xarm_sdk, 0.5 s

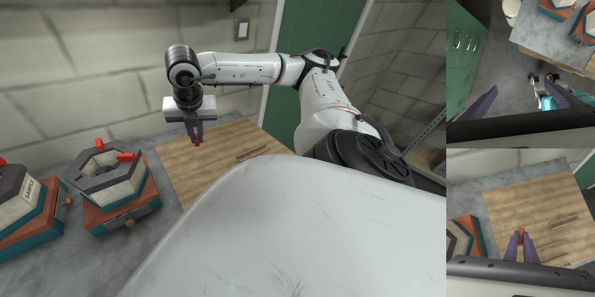R 390 -421 1011, 19 -29 -94, -84 -55 0, 13. L 348 310 1255, 0 0 -100, 0 -100 0, 128. Base. Head -62 41. Camera 110 -74 1351, 35 -66 -66, -88 -47 0
right.set_servo_cartesian([390.2, -421.1, 1011.1, 179.8, -20.4, -56.8])
right.set_gripper_position(87)
left.set_servo_cartesian([347.6, 310.1, 1255.3, -179.9, 0.0, 0.0])
left.set_gripper_position(850)
base.move(0.0, 0.0, 0.0)
head.move(-62.0, 41.3)

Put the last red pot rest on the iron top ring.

right.set_servo_cartesian([450.0, -328.9, 1062.1, 180.4, -20.3, -68.1])
right.set_gripper_position(1)
left.set_servo_cartesian([347.5, 310.3, 1255.3, -180.0, 0.0, 0.0])
